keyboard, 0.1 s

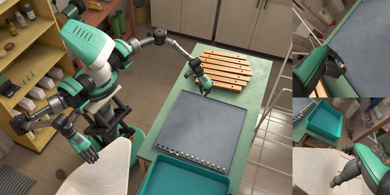R -358 1177 635, 0 100 0, 80 0 -61, 96, tips 15 -12 123, 21 106 124, 4 106 125, -12 107 122, -28 104 102. L 296 1357 1130, 0 100 -1, -69 1 72, 1, tips 15 -36 124, 16 -59 125, 7 -44 71, -10 -40 63, -22 -40 57. Base. Camera 1449, -5 77 63, 100 6 0

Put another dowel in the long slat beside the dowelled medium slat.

L> d4 w22 x1
